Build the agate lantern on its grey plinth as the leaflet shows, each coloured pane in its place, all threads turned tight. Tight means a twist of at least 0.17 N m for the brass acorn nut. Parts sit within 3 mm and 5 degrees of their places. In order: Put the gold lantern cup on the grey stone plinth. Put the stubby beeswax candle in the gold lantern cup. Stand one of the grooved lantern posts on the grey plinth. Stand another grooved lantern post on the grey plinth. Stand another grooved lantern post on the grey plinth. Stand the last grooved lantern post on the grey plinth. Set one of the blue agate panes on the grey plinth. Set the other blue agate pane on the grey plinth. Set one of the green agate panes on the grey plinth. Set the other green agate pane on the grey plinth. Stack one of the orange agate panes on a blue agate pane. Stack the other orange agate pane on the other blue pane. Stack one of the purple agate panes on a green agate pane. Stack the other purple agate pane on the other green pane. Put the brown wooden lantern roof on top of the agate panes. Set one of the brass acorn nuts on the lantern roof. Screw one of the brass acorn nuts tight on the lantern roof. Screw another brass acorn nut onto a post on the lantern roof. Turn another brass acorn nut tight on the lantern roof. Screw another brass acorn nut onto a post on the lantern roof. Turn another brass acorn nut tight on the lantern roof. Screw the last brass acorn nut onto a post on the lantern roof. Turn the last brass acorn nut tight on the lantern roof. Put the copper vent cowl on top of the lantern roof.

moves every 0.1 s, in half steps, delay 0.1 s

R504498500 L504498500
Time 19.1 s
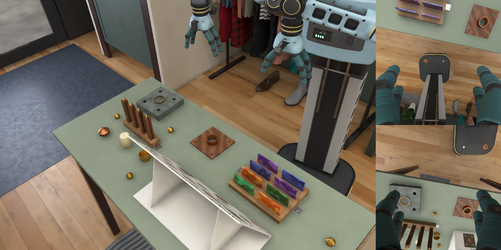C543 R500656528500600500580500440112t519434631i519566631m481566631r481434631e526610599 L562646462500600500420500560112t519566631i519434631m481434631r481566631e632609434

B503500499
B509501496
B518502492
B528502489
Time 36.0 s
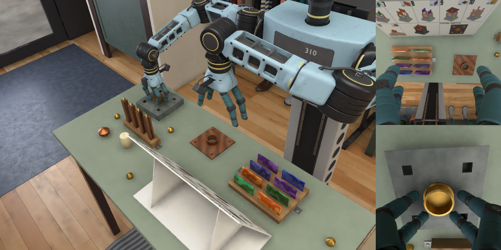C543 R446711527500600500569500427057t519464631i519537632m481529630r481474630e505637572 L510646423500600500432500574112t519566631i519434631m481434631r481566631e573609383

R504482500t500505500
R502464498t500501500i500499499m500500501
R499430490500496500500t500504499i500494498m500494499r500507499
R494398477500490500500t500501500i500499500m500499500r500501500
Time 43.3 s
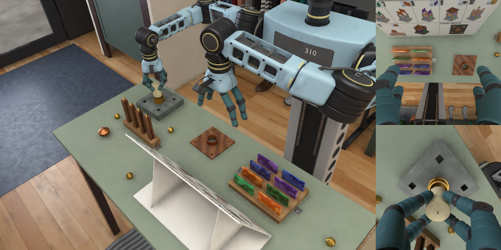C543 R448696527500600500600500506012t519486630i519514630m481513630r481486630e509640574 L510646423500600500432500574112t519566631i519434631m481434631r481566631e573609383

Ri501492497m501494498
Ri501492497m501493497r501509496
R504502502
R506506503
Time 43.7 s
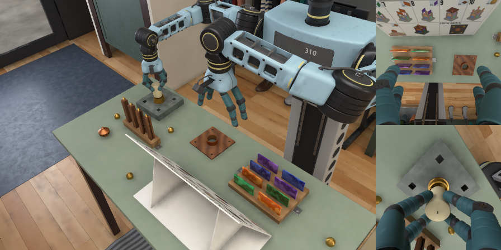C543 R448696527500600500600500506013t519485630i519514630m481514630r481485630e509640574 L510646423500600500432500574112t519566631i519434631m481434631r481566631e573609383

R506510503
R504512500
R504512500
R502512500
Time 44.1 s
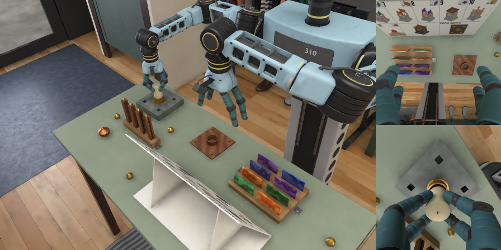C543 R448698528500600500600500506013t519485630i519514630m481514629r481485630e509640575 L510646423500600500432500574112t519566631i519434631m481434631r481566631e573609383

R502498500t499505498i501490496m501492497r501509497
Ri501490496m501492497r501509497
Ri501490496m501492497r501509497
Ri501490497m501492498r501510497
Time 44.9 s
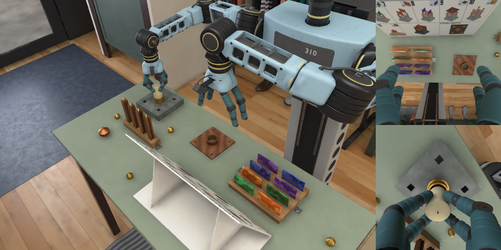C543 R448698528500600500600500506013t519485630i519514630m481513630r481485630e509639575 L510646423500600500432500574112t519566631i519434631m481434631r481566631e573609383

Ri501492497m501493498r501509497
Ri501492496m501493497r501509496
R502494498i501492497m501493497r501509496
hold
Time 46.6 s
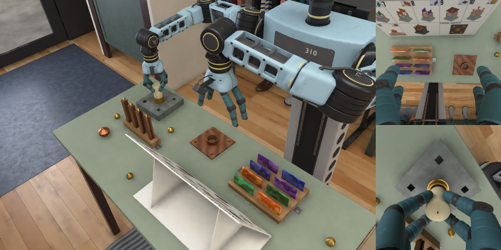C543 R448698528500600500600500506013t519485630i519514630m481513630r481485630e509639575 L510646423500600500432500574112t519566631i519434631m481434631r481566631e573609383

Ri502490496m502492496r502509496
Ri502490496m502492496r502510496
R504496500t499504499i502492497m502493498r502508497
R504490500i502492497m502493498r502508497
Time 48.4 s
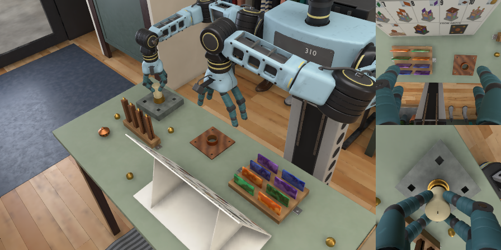C543 R448698528500600500600500506013t519485630i519514630m481513630r481485630e509639575 L510646423500600500432500574112t519566631i519434631m481434631r481566631e573609383

R502498500t499505498i502490496m502492497r502510496
Ri502490496m502492496r502510496
Ri502490496m502492497r502509497
Ri502490496m502492497r502509497
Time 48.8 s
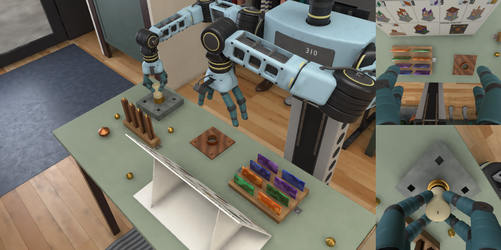C543 R448698528500600500600500506013t519485630i519514630m481513630r481485630e509639575 L510646423500600500432500574112t519566631i519434631m481434631r481566631e573609383

Ri502490496m502492497r502509497
Ri502490496m502492497r502510496
R504496498t499504499i502492497m502493498r502508497
R502490498i502492497m502493498r502508497
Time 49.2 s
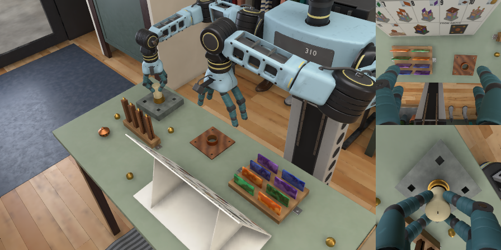C543 R448698528500600500600500506013t519485630i519514630m481514630r481485630e509639575 L510646423500600500432500574112t519566631i519434631m481434631r481566631e573609383

R502486500i502492497m502493498r502508497
R504486500i502492497m502493498r502509497
Ri502492497m502493498r502509497
Ri502492497m502493498r502509497
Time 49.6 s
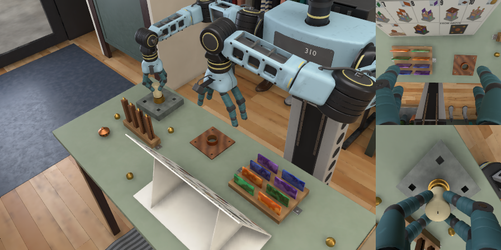C543 R448697528500600500600500506013t519485630i519514630m481514630r481485630e509638575 L510646423500600500432500574112t519566631i519434631m481434631r481566631e573609383

Ri502492497m502493498r502509497
Ri502492497m502493497r502509497
Ri502492497m502493497r502509497
R502498500502500500500i502492497m502493497r502509497
R504500500506500501500i503492497m503493497r502509496
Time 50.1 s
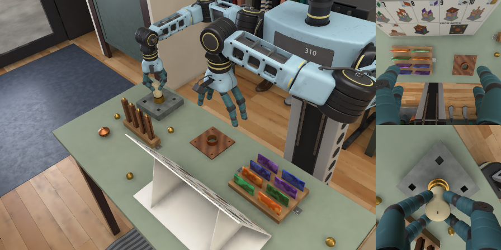C543 R448696528500600500600500506013t519485630i519514630m481513630r481485630e509638575 L510646423500600500432500574112t519566631i519434631m481434631r481566631e573609383

R506504501508500501500i503492497m503493498r503509497
R506508501i503492497m503493498r503509497
R504510500504500500500i503492497m503493498r503509497
R504512500i503492497m503493497r503509496
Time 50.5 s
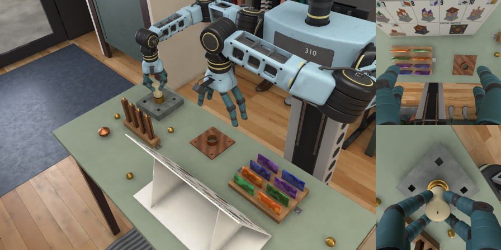C543 R448697528500600503600500506013t519485630i519514630m481514630r481485630e508638574 L510646423500600500432500574112t519566631i519434631m481434631r481566631e573609383

R502512500i503492497m503493497r503509496
R504512500i503492497m503493497r503509496
R504512500i503492497m503493498r503509497
R504512500i503492497m503493498r503509497
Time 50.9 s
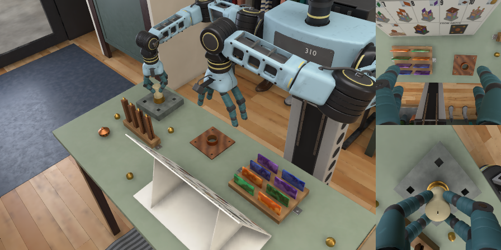C543 R448700528500600504600500506013t519485630i519514630m481513630r481485630e508638574 L510646423500600500432500574112t519566631i519434631m481434631r481566631e573609383

R502510500i503492497m503493498r503509497
R502510500i503492497m503493497r503509497
R502510500i503492497m503493497r503509497
R504510500i503492497m503493497r503509497
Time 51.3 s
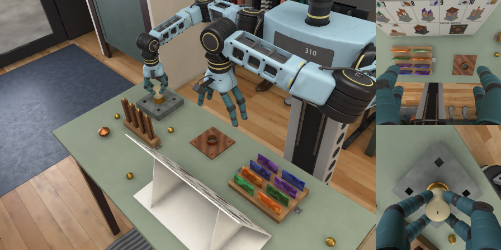C543 R448702528500600504600500506013t519485630i519514630m481513630r481485630e508638574 L510646423500600500432500574112t519566631i519434631m481434631r481566631e573609383

Ri503492497m503493497r503509496
R504504498i503492497m503493497r503509496
Ri503492497m503493497r503509496
Ri503492497m503493498r503509497
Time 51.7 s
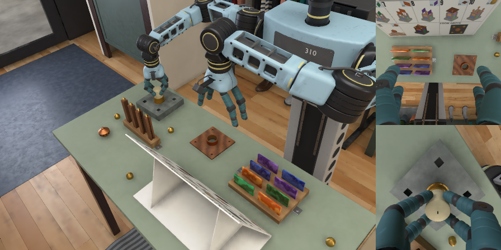C543 R448703528500600504600500506013t519485630i519514630m481513630r481485630e508637574 L510646423500600500432500574112t519566631i519434631m481434631r481566631e573609383

R502500500t499505498i503490496m503492497r503510496
R502498500t499507497i503488495m503489496r503513495
Ri503488495m503489495r503513495
Ri503488495m503489496r503512496
Ri503488495m503490496r503511496
Ri503488495m503490496r503512496
Ri503488495m503490496r503512495
Rt499504499i502493498m502494498r502507498
R502496500t500501500i500499500m500499500r500501500
Rt500498500i500502500m500502500r500498500
R502496500t500496500i500504500m500504500r500496500
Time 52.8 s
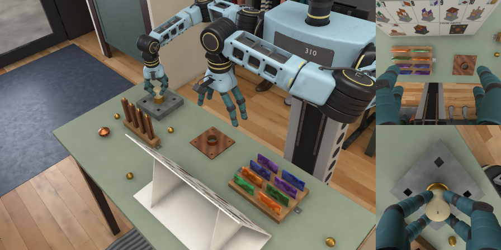C543 R448703528500600504600500506014t519485630i519515630m481514630r481485630e508637574 L510646423500600500432500574112t519566631i519434631m481434631r481566631e573609383

Rt499490500i500510500m500511500r500490500
Rt499485500i500516500m500516500r500485500
Rt499486500r500486500
Rt500494501i500507501m500508501r500493501
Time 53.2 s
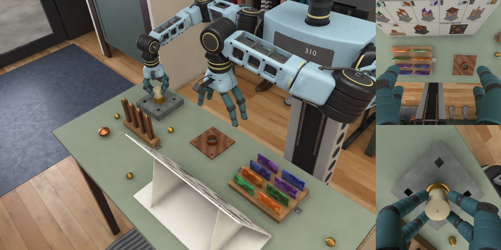C543 R448702528500600504600500506037t519473630i519526631m481525630r481474630e507637574 L510646423500600500432500574112t519566631i519434631m481434631r481566631e573609383

Rm500502501
R504490500t500504501i500496501m500496501r500504501
R504476500t500505500i500495500
R503452494500498500500t500505500i500494500m500495500r500505500
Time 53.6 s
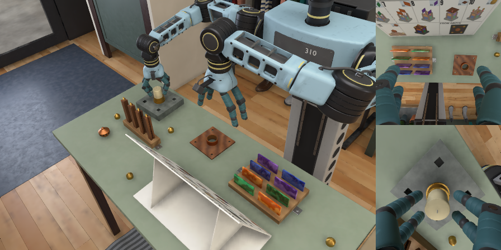C543 R448702528500600504600500506044t519470631i519530631m481529631r481470631e508637574 L510646423500600500432500574112t519566631i519434631m481434631r481566631e573609383

R502428480500494500500t500502500i500497500m500498500r500502500
R502412452500484500500t500505499i500492498m500493498r500508498
R502410412498472498500t500502499i500497499m500497499r500503499
R501418374498460498500t500506499i500491498m500491498r500509498
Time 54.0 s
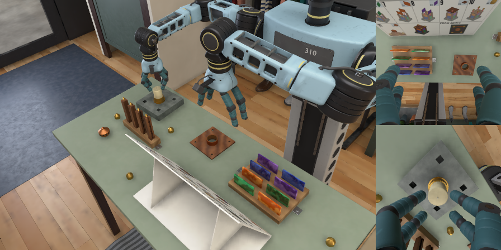C543 R448691524500600503599500511031t519476631i519523631m481523630r481476631e504636572 L510646423500600500432500574112t519566631i519434631m481434631r481566631e573609383

R500432347498450498500t500500501i500502501m500501501r500499501
R499446333496446498500
R500460325496444500500i500504501
R501472327496444500500t500499500
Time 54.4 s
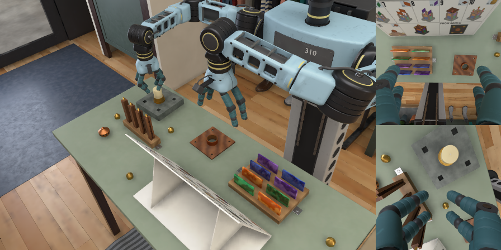C543 R448681503500600503594499533028t519477631i519521631m481521631r481478631e493631563 L510646423500600500432500574112t519566631i519434631m481434631r481566631e573609383

R503484334496446500500e424458381
R503496358496454500500
R501506394496466502500
R502512434496478502500
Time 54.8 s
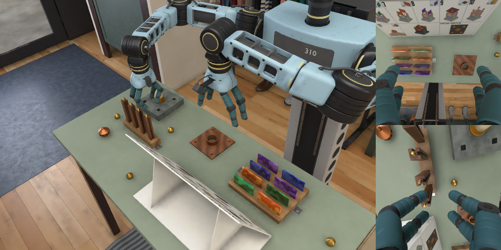C543 R447678477501600502580498559031t519476631i519523631m481523631r481477631e480625545 L510646423500600500432500574112t519566631i519434631m481434631r481566631e573609383

R503510466
hold
hold
hold
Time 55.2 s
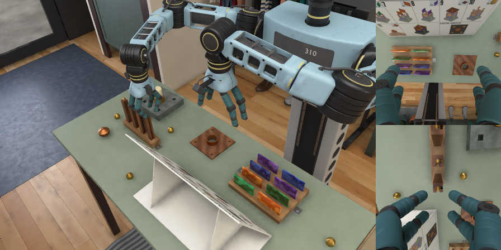C543 R447680468500600500574500567031t519476631i519523631m481523631r481477631e477624539 L510646423500600500432500574112t519566631i519434631m481434631r481566631e573609383

hold
hold
R504514500
R504530500
R504548500
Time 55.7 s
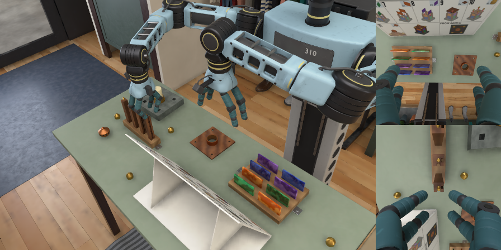C543 R447680468500600500574500567031t519476631i519523631m481523631r481477631e477624539 L510646423500600500432500574112t519566631i519434631m481434631r481566631e573609383

R504558500
R504552500
R504540500t500505500i500495500m500495500r500505500
R504526500
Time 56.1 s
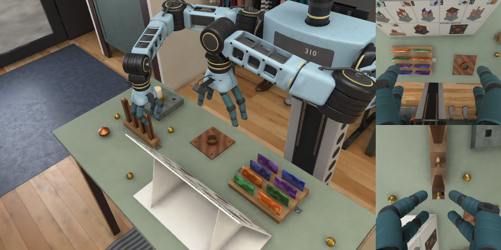C543 R447689468500600500574500567031t519476631i519523631m481523631r481477631e477626539 L510646423500600500432500574112t519566631i519434631m481434631r481566631e573609383

R504516500t500505500i500495500m500495500r500505500
Rt500505500i500495500m500495500r500505500
R502504500t500505500i500495500m500495500r500505500
Rt500505500i500495500m500495500r500505500
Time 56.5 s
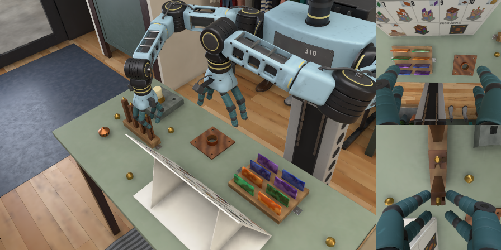C543 R447692468500600500574500567018t519483631i519517631m481517631r481483631e477627538 L510646423500600500432500574112t519566631i519434631m481434631r481566631e573609383

Rt500500499i500499500m500495500r500505500
Rm500495500r500505500
Rt500499500i500500499m500495500r500505500
Rm500495500r500505500
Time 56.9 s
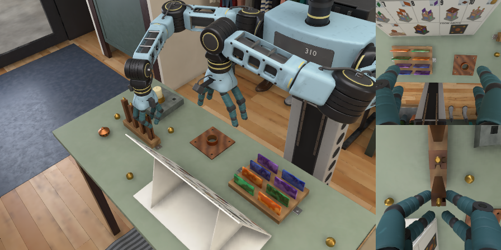C543 R447693468500600500574500567018t519483631i519517632m481511631r481488631e477627538 L510646423500600500432500574112t519566631i519434631m481434631r481566631e573609383

Rm500495500r500505500
Rm500495500r500505500
Rt500504499i500494499m500496498r500505498
Rt500510496i500486495m500488494r500512494
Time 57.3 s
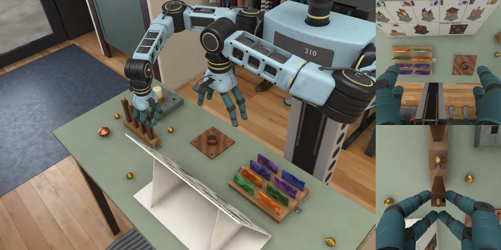C543 R447693468500600500574500567018t519483632i519517631m481507631r481493632e477627538 L510646423500600500432500574112t519566631i519434631m481434631r481566631e573609383

Rt500515494i500479491m500482489r500519489
Ri500479490m500481489r500519489
Ri500479490
hold
R504492500i500479491
R504482500
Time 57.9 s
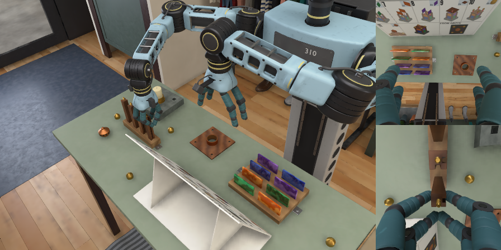C543 R447693468500600500574500567014t519485631i519515631m481505630r481495630e477627538 L510646423500600500432500574112t519566631i519434631m481434631r481566631e573609383

R504466500
R504452500
R507450507
R516452520
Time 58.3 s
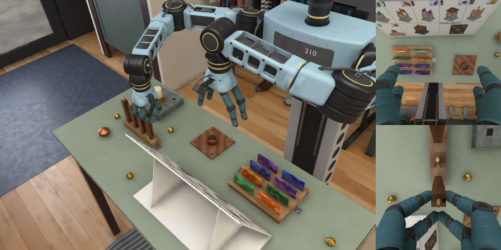C543 R448686468500600500574500567014t519485631i519515631m481505630r481495630e477626539 L510646423500600500432500574112t519566631i519434631m481434631r481566631e573609383

R532450545500498500500
R546442574
R553432607500496500500
R549428629
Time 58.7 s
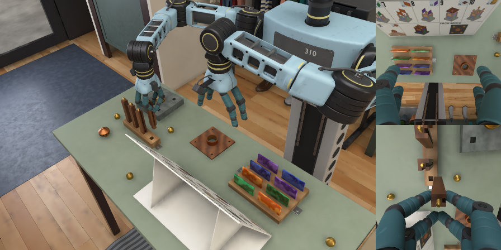C543 R452679476499600499574501567014t519485631i519515631m481505630r481495630e480626546 L510646423500600500432500574112t519566631i519434631m481434631r481566631e573609383

R531428643502496498500
R509434651502496498500
R475448650502496498500
R443466646502494498500e549528540
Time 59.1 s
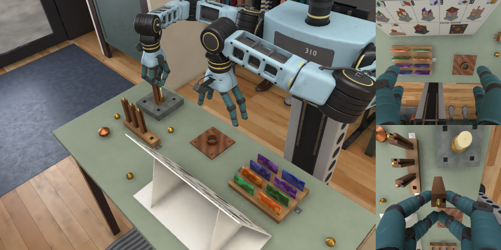C543 R456668499499600499572502569014t519485631i519515631m481505630r481495630e492630562 L510646423500600500432500574112t519566631i519434631m481434631r481566631e573609383

R416498631
R404532614504496498500
R412568587
R430590560
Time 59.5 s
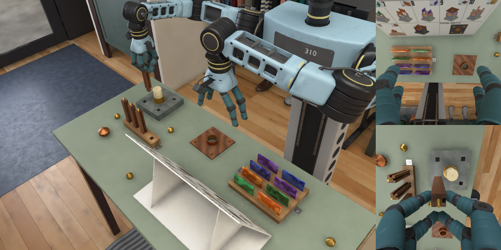C543 R442668519501600499571500571014t519485631i519515631m481505630r481495630e498634568 L510646423500600500432500574112t519566631i519434631m481434631r481566631e573610383

R457588536
R478570520
R493542509
R500520504
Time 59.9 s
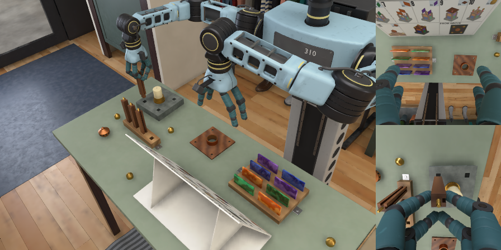C543 R435682525501600500570499571014t519485631i519515631m481505630r481495630e498634568 L510646423500600500432500574112t519566631i519434631m481434631r481566631e573610383

hold
hold
hold
hold
hold
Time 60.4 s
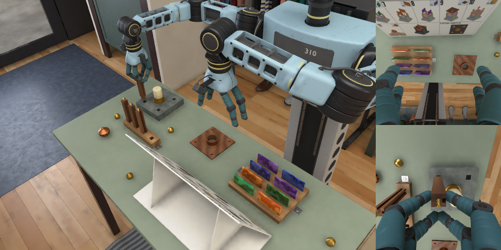C543 R435683525500600500570500571014t519485631i519515631m481505630r481495630e498634568 L510646423500600500432500574112t519566631i519434631m481434631r481566631e573610383

R504502500500498502500
R506508501
R506512501
R506512501500498500500
R504512500
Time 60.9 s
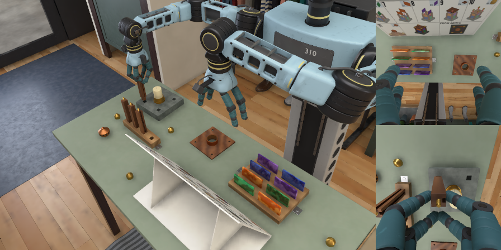C543 R435685525500600500570500572014t519485631i519515631m481505630r481495630e499634568 L510646423500600500432500574112t519566631i519434631m481434631r481566631e573610383

R504512500
R504512500
R502510500
R502510500
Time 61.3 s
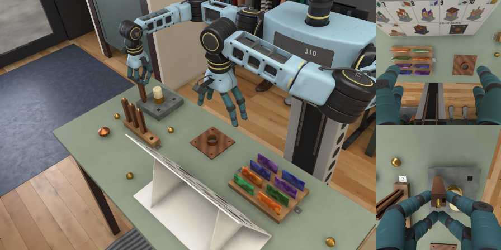C543 R435687525500600500569500572014t519485631i519515631m481505630r481495630e499634568 L510646423500600500432500574112t519566631i519434631m481434631r481566631e573610383

R502510500
R504512500
R504512500
R504512500
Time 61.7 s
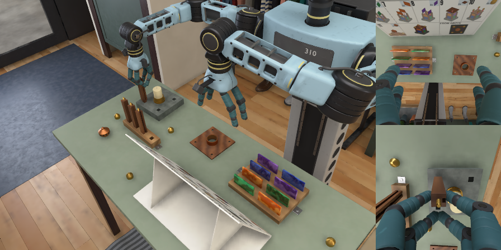C543 R435689525500600500569500572014t519485631i519515631m481505630r481495630e499634568 L510646423500600500432500574112t519566631i519434631m481434631r481566631e573610383

R504510500
R504508500i500478490
R502506500
hold
